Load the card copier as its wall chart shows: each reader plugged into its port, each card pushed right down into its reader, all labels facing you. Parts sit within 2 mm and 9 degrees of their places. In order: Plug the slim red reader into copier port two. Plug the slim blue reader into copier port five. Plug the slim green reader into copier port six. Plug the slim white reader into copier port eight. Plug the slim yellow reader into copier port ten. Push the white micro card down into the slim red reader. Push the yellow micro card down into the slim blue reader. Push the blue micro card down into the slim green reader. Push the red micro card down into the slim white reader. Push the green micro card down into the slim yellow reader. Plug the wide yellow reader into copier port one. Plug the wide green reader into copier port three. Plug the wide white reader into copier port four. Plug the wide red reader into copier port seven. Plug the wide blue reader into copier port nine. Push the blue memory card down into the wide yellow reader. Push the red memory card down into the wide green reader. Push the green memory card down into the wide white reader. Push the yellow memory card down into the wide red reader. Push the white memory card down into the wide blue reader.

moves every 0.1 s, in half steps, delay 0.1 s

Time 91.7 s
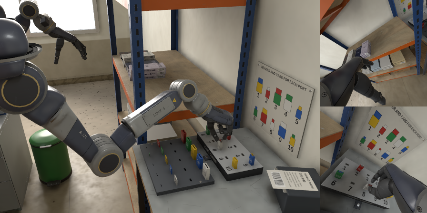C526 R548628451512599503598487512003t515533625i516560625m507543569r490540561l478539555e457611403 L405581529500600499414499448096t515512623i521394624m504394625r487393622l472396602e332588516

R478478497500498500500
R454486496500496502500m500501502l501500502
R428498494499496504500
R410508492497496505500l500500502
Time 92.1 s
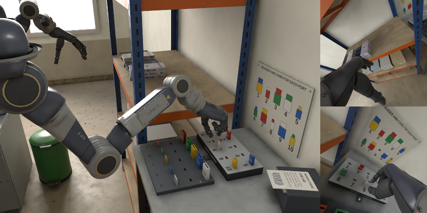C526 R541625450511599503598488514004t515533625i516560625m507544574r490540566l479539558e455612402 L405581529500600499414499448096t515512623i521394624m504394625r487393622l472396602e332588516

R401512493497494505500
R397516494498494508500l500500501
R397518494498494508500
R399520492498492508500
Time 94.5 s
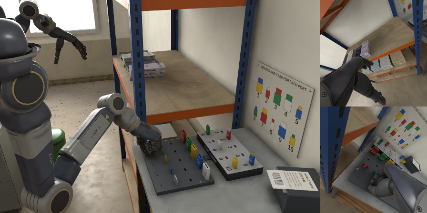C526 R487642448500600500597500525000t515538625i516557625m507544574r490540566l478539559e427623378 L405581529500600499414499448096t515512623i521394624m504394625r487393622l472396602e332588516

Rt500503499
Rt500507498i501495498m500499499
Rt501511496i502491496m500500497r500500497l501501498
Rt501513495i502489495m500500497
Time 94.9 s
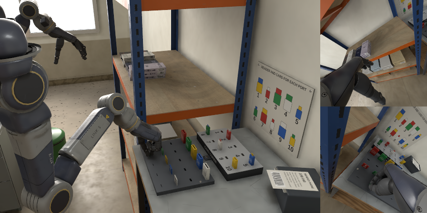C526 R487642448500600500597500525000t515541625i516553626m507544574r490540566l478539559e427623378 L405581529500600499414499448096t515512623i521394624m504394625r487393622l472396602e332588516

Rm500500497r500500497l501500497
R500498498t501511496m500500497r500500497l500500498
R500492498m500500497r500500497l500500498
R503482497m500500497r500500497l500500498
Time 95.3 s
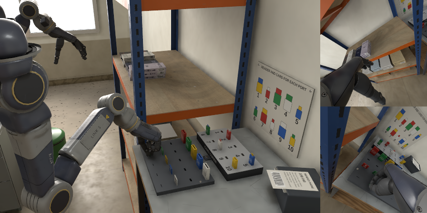C526 R487642448500600500597500525000t515542624i516553625m507544570r490540562l479540556e427623378 L405581529500600499414499448096t515512623i521394624m504394625r487393622l472396602e332588516

R510472494
R527468488500502498500m500500497r500501497l500501498
R551468481
R571470475500504498500m500500497l500501498
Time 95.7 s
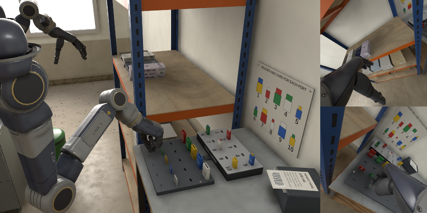C526 R490637447501600500597500525000t515542624i516553625m507544567r490540559l479540554e429623381 L405581529500600499414499448096t515512623i521394624m504394625r487393622l472396602e332588516

R582472471503504497500r500501498l500501498
R589472468503504497500
R591474467501506496500m500501498r499501499
R593476467501506494500
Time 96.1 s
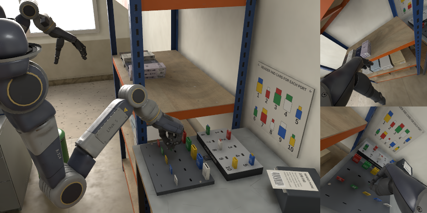C526 R508630441502600501597498522000t515542624i516553625m507544564r490542556l478541551e435622387 L405581529500600499414499448096t515512623i521394624m504394625r487393622l472396602e332588516

R593476467501506494500
R591478467501506496500
R592480465501506496500
R591482467501504494500
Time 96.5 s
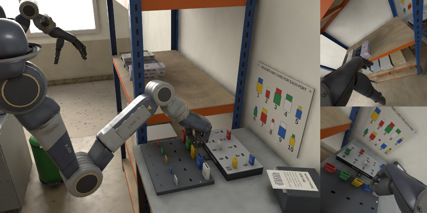C526 R529625434505600501598495518000t515542624i516553625m507545562r490542556l478542551e446618394 L405581529500600499414499448096t515512623i521394624m504394625r487393622l472396602e332588516

R593484467501504494500
R582494471501504494500
R565506475501504496500
R543514483
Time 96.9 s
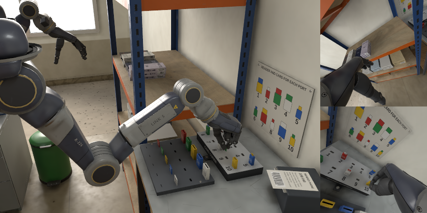C526 R549623428508600501599492515000t515542624i516553625m507545562r490542556l478542551e457613397 L405581529500600499414499448096t515512623i521394624m504394625r487393622l472396602e332588516

R518518492
R503516497
R498512498
hold
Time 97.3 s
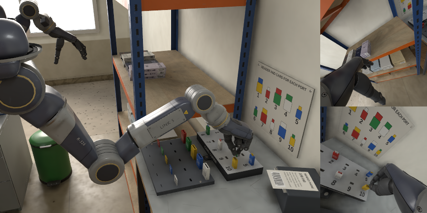C526 R555626425508600501599491514000t515542624i516553625m507545562r490542556l478542551e459612397 L405581529500600499414499448096t515512623i521394624m504394625r487393622l472396602e332588516

hold
hold
hold
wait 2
R498500500502492500500
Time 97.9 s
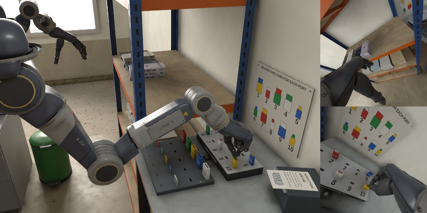C526 R555627425509600501599491514000t515542624i516553625m507545562r490542556l478542551e459612396 L405581529500600499414499448096t515512623i521394624m504394625r487393622l472396602e332588516

R498502500503484503500
hold
R499502496
R498504498
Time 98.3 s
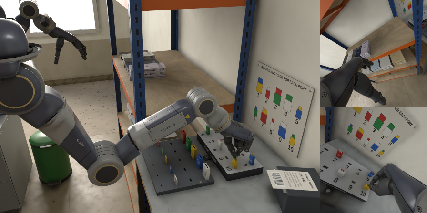C526 R555627426507600503598492521000t515542624i516553625m507545562r490542556l478542551e459612396 L405581529500600500414499448096t515512623i521394624m504394625r487393622l472396602e332588516

R498506498
R498508498
R498506498
hold
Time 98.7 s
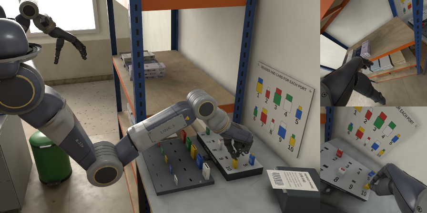C526 R555629426507600503598492520000t515542624i516553625m507545562r490542556l478542551e459612395 L405581529500600499414499448096t515512623i521394624m504394625r487393622l472396602e332588516

hold
hold
R498502498t501505498i501494498
R498506498t501500500i500499500
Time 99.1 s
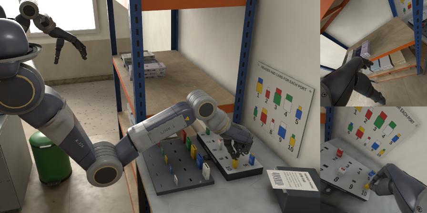C526 R555629426507600503598492520000t515542624i516553625m507545562r490542556l478542551e459613395 L405581529500600499414499448096t515512623i521394624m504394625r487393622l472396602e332588516

Rt500499500i500502500
Rt500498500i500503500
Rt500496500i500504500
R500498498t500493500i499506500m500500502r500499502l500499501
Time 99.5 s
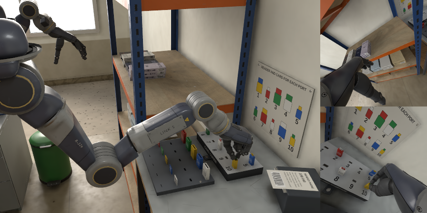C526 R555630426507600503598492520000t515540624i516556625m507545562r490542556l478542551e458613395 L405581529500600500414499448096t515512623i521394624m504394625r487393622l472396602e332588516

R500496498t500492500i499504500m500497504r501497503l500499504
R498494498t500495500m500500505r500499506l500499503
R498490498t500498500m500498506r500500504l501499505
R498486500m499500507r500500503
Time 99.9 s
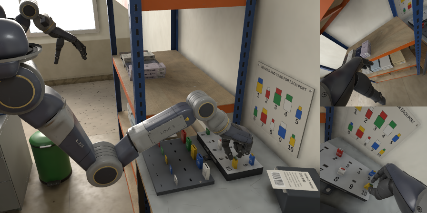C526 R555629426507600503598492520005t515533624i516561625m507544567r490540561l478540555e459613395 L405581529500600499414499448096t515512623i521394624m504394625r487393622l472396602e332588516

R498478500500498500500r500500502l501499504
R496472501500498502500m500501503r500500502l500500502
R481466510497498503500m500501502r500500502
R462466522497496505500r500500502l500500501
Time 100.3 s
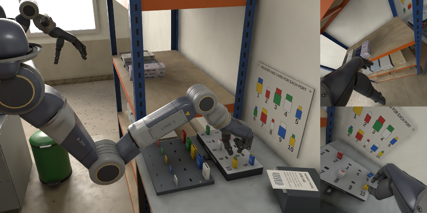C526 R554624426506600503597493521005t515532624i516561625m506543573r490540564l478539559e460612396 L405581529500600500414499448096t515512623i521394624m504394625r487393622l472396602e332588516

R446474531496496507500r500500502
R438484538496496507500
R448494533498496508500
R462498522
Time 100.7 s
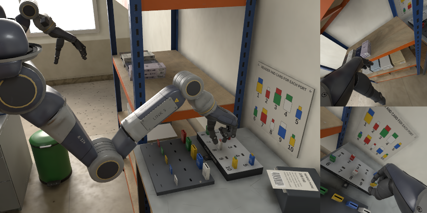C526 R542619434502600501597498524005t515532624i516561625m506544574r490540566l478539560e459612399 L405581529500600499414499448096t515512623i521394624m504394625r487393622l472396602e332588516

R479498510500498502500
hold
hold
hold
Rt500499501i500502501m500500501
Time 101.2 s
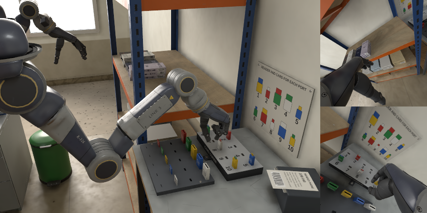C526 R539619436500600500597500526005t515532624i516561625m506544574r490540566l478539560e457612399 L405581529500600499414499448096t515512623i521394624m504394625r487393622l472396602e332588516

Rt500490502i500513502m499501509
Rt500474502i503528502m498513533
Rt500463499i506536499m498543547
Rt500467496i504528497m499556536
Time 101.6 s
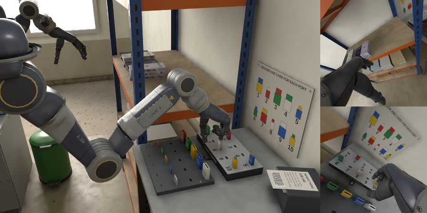C526 R539619436500600500597500526037t515514627i517582628m505550600r490540566l478539560e457612399 L405581529500600499414499448096t515512623i521394624m504394625r487393622l472396602e332588516

Rt500480496i505517496m502541515
Rm503523501
Ri503503499
hold
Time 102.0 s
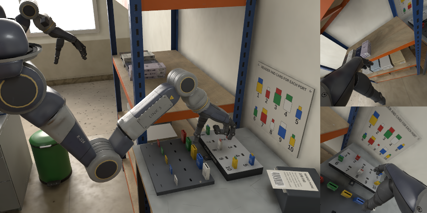C526 R539619436500600500597500526096t515488623i523606624m507604625r490540566l478539560e457612399 L405581529500600499414499448096t515512623i521394624m504394625r487393622l472396602e332588516

Rm500502500
hold
R496500499t500511501i500490501m500493500
R489500506t500518501i500484501m500488500
R479500510t500516501i500486501m500488500
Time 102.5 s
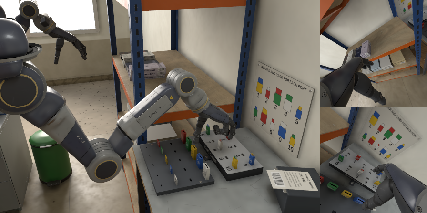C526 R538620437500600500597500526084t515498624i524595625m507599625r490540566l478539560e456612399 L405581529500600499414499448096t515512623i521394624m504394625r487393622l472396602e332588516

R473502512t500514500i500487500m500488500
R470506516t500513500i500487500m500488500
R467512519t500512500i500488500m500488500
R469516518t500510500i500488500m500488500
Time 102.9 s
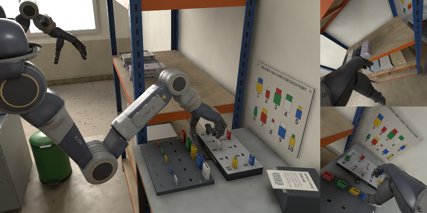C526 R532620440500600500597500526054t515514624i524580625m507585625r490540566l478539560e454614399 L405581529500600499414499448096t515512623i521394624m504394625r487393622l472396602e332588516

R472522514t500509500i500488500m500488500
R477528511t500509500i500495500m500488500
R482532508t500507500i500495500m500490500
R489532506t500502500i500496500m500495500
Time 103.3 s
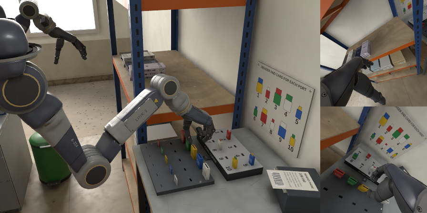C526 R527626444500600500597500526029t515525624i524569625m507570625r490540566l478539560e449616397 L405581529500600499414499448096t515512623i521394624m504394625r487393622l472396602e332588516

R493530503i500499500m500499500
R496528499t501503499i499498499m500498499r500500499l500500499
R496522499t500499500i500499500m500499500r500501500l501500500
R498516498t500503500i500497500m500498500l501500500
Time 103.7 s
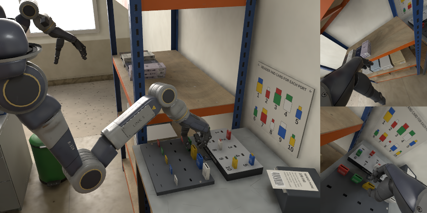C526 R525633445500600500597500526023t515528624i523565625m507566625r490540566l478539559e446618395 L405581529500600499414499448096t515512623i521394624m504394625r487393622l472396602e332588516

R498510498t501507499i500496499m500497499r500501498l500500498
R498504498t500499500i500501500m499500500r500500499l500500499
Rt500498501m500501501r500499501l500500501
R500500498
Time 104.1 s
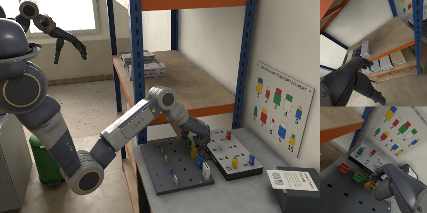C526 R525635445500600500597500526020t515530624i524564625m506564625r490541565l479539558e445618394 L405581529500600499414499448096t515512623i521394624m504394625r487393622l472396602e332588516

Rr500500501
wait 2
Rt500507499i500495500m500494499
hold
Rt500506500i500495500m500495500
